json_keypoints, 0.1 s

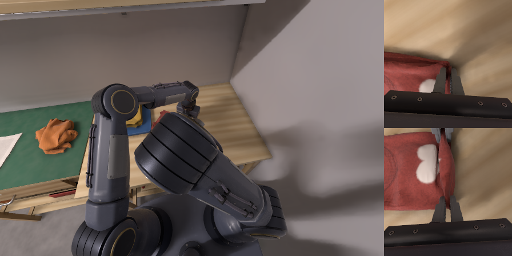R 426 4 821, 42 -16 -89, -49 -87 -7, 8. L 544 -64 822, 9 2 -100, -49 -87 -7, 8. Base. Head -9 54. Camera 43 -11 1451, 57 -9 -81, -15 -99 0
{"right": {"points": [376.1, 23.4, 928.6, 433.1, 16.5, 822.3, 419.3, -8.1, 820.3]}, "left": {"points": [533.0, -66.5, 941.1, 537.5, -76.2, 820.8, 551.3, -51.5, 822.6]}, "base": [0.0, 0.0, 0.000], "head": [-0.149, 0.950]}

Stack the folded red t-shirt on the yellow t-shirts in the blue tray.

{"right": {"points": [377.2, 22.2, 933.5, 431.4, 12.6, 826.0, 418.7, -10.6, 825.0]}, "left": {"points": [535.9, -65.3, 945.4, 538.8, -75.2, 825.2, 550.6, -53.5, 826.2]}, "base": [0.1, -0.1, 0.000], "head": [-0.152, 0.948]}
